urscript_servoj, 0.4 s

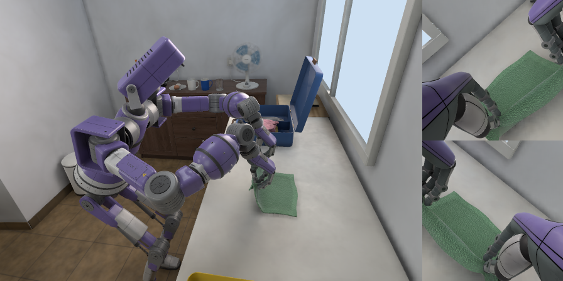R joints 112 32 -67 91 64 -88 45, 598 -93 112, -20 1 -98, 97 15 -20, 0, tips 16 38 124, 22 51 126, 2 48 124, -13 47 122. L joints 115 29 -71 89 65 -86 46, 599 69 111, -20 1 -98, -96 17 20, 0, tips 16 -45 122, 22 -58 126, 2 -53 125, -12 -49 122. Torso joints 340. Base. Camera 631 -801 690, -24 84 -49, 97 23 -7
servoj([1.9502, 0.5618, -1.1680, 1.5853, 1.1092, -1.5314, 0.7925]) # right
rq_move(255) # right
set_thumb([0.016, 0.038, 0.124]) # right
set_index([0.022, 0.051, 0.126]) # right
set_middle([0.002, 0.048, 0.124]) # right
set_ring([-0.013, 0.047, 0.122]) # right
servoj([2.0001, 0.5100, -1.2440, 1.5502, 1.1354, -1.4983, 0.8104]) # left
rq_move(255) # left
set_thumb([0.016, -0.045, 0.122]) # left
set_index([0.022, -0.058, 0.126]) # left
set_middle([0.002, -0.053, 0.125]) # left
set_ring([-0.012, -0.049, 0.122]) # left
set_torso([0.340])
set_base([0.000, 0.000, 0.0000])

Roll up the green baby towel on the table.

servoj([1.8584, 0.6540, -1.1867, 1.8080, 1.0059, -1.4864, 0.9070]) # right
set_thumb([0.020, 0.074, 0.105]) # right
set_index([0.019, 0.027, 0.113]) # right
set_middle([0.005, 0.039, 0.119]) # right
set_ring([-0.013, 0.048, 0.122]) # right
servoj([1.9307, 0.5965, -1.2820, 1.7796, 1.0235, -1.4675, 0.9656]) # left
set_thumb([0.020, -0.074, 0.106]) # left
set_index([0.019, -0.035, 0.116]) # left
set_middle([0.004, -0.043, 0.119]) # left
